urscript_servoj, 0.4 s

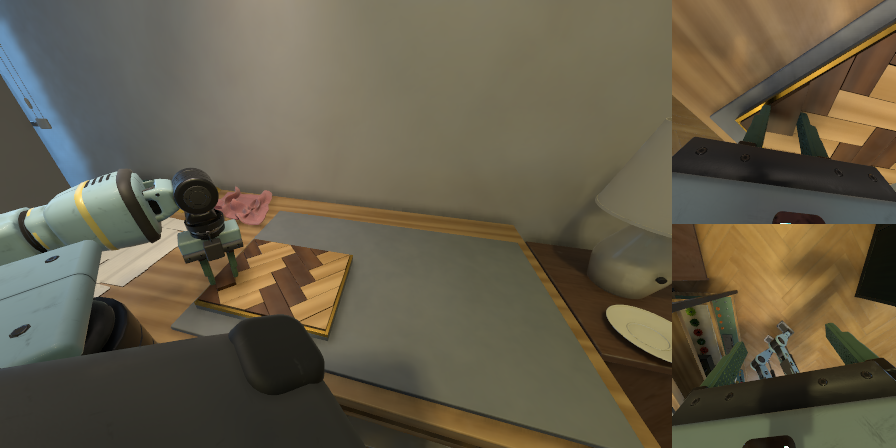R joints 141 96 -86 139 -73 108 -100, 286 -401 148, 1 -1 -100, -57 -82 0, 110. L joints 123 128 -90 129 90 -94 87, 197 556 54, 0 0 -100, 100 -8 0, 38. Torso joints 382. Base. Head 55 32. Camera 175 73 446, 49 69 -53, 82 -57 0
servoj([2.4526, 1.6810, -1.5061, 2.4283, -1.2691, 1.8847, -1.7406]) # right
rq_move(0) # right
servoj([2.1425, 2.2257, -1.5686, 2.2514, 1.5760, -1.6400, 1.5176]) # left
rq_move(167) # left
set_torso([0.382])
set_base([0.000, 0.000, 0.0000])
set_head([0.9613, 0.5594])

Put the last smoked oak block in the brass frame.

servoj([2.1399, 2.2245, -1.5515, 2.2508, 1.5870, -1.6510, 1.5186]) # left
rq_move(190) # left
set_head([0.9593, 0.5593])
